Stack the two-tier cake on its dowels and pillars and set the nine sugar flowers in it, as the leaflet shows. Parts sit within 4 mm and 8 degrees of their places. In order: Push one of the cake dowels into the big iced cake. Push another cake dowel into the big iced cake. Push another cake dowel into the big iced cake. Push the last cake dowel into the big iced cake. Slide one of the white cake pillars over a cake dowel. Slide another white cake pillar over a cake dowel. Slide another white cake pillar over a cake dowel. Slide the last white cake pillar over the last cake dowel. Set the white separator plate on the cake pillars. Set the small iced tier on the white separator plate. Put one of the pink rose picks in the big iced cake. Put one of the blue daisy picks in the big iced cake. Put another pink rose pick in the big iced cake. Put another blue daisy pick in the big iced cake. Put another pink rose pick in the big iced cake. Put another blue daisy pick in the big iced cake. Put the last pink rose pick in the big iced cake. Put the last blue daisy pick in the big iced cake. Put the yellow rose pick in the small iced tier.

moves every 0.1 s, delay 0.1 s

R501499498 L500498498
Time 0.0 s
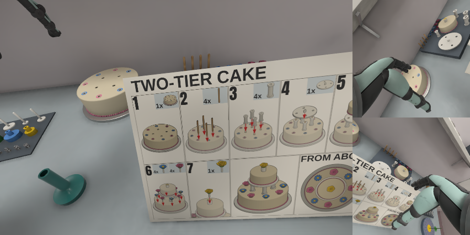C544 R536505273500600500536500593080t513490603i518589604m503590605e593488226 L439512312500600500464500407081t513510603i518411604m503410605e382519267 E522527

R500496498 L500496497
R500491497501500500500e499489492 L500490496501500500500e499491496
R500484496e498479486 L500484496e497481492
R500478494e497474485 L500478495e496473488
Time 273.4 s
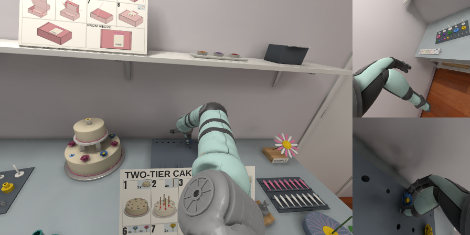C529 R533641431520598495525500597035t513516605i520567606m505561606e537554353 L379527178500600500591500459081t513510603i518411604m503410605e450508119 E434527

R501467498t500503499i500498499m500498499
R500462498501498500500
R499457498500494500500t500502500
R497452496500492500500m500498500
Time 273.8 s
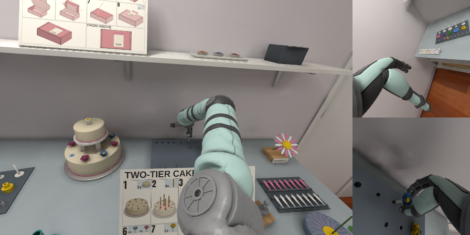C529 R533629431520598496524499597032t513517604i520563605m505561605e542546351 L379527178500600500591500459081t513510603i518411604m503410605e450508119 E434527

R486455491500491500500
R470466484500490500500
R459478478500489500500
R454489476499489501500
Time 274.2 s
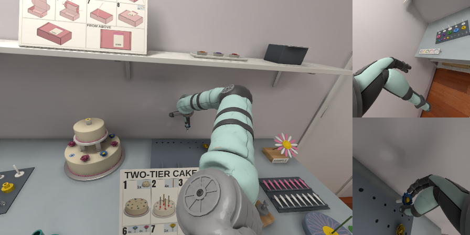C529 R526611427521598499510499600032t513517605i520563605m506561606e549537346 L379527178500600500591500459081t513510603i518411604m503410605e450508119 E434527

R453495475499489500500
R452497475500490500500
R453497475500490501500
R454497475499489501500
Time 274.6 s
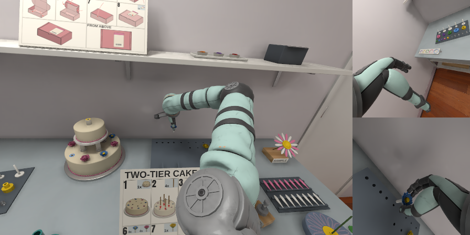C529 R505608417521598502493499600032t513517605i520563605m506561606e548536346 L379527178500600500591500459081t513510603i518411604m503410605e450508119 E434527

R453497475499489500500
R453497475500490500500
R453497475500490500500
R453498475500489500500
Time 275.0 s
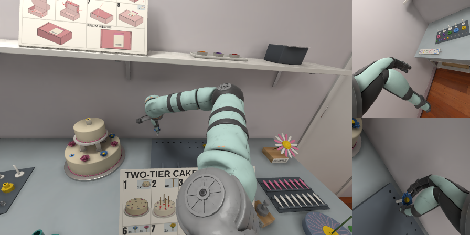C529 R484607407521598505477500597032t513517605i520563605m506561606e542538349 L379527178500600500591500459081t513510603i518411604m503410605e450508119 E434527

R453497475500489501500e475504506
R454497475500490501500e474503505
R454496474500490500500e472507505
R455497472500489500500
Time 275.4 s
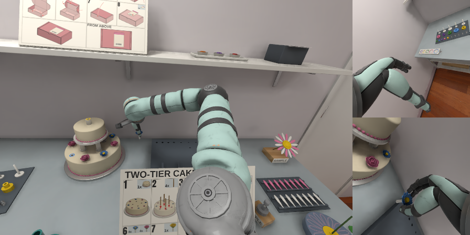C529 R462607396519598509462499592032t513517605i520563605m506561606e532540352 L380527178500600500591500459081t513510603i518411604m503410605e450508119 E434527

R457498469500489500500
R460498466500490501500
R463498462499490501500
R466498459499489500500
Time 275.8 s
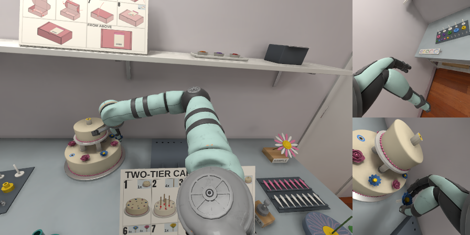C529 R441606381518598512446500584032t513517605i520563605m506561606e517544353 L380527178500600500591500459081t513510603i518411604m503410605e451508119 E434527

R466498461500489500500
R463499464500489500500
R458500475500490500500
R453501491500490501500e463509491
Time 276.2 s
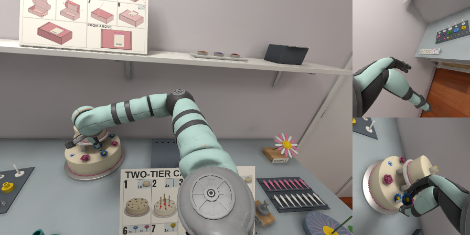C529 R426606366516598514434500575032t513517605i520563605m506561606e508547352 L380527178500600500591500459081t513510603i518411604m503410605e450508119 E434527

R452502507500489501500e463510489
R454502519500489501500
R457502525500490501500
R462501526500491501500
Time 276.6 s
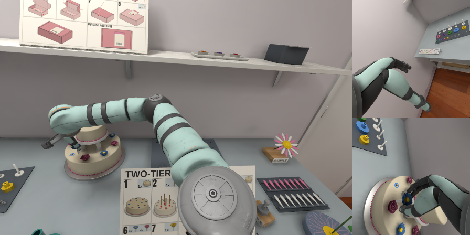C529 R405607368514598516423501563032t513517605i520563605m506561606e491551347 L380526178500600500591500459081t513510603i518411604m503410605e451508119 E434527

R472506521501493501500
R486513512501496501500
R496513506501498501500
R501506503
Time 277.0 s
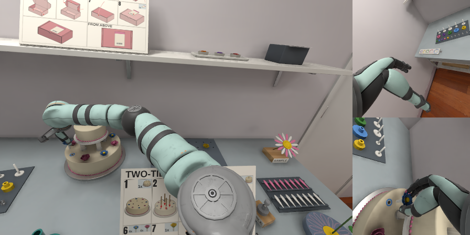C529 R392611376513598517417501555032t513517605i520563605m506561606e479558340 L380526178500600500591500459081t513510603i518411604m503410605e451508119 E434527

R502500502501500501500
R502498501
hold
R502503499
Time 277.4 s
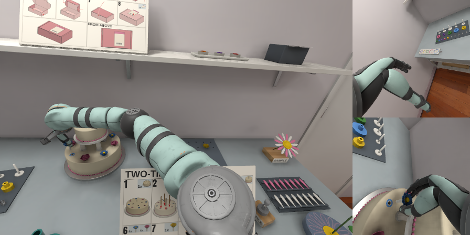C529 R392613377512598518416500555032t513517605i520563605m506561606e478559340 L380526178500600500591500459081t513510603i518411604m503410605e451508119 E434527

R502510498
R503513498
R503510499
R502507500
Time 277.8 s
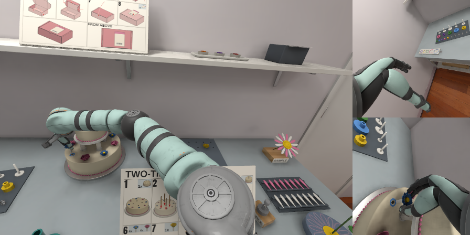C529 R392617376512598518416500554032t513517605i520563605m506561606e479561340 L380526178500600500591500459081t513510603i518411604m503410605e451508119 E434527

R501506500
R501508499
R501511499
R501512500
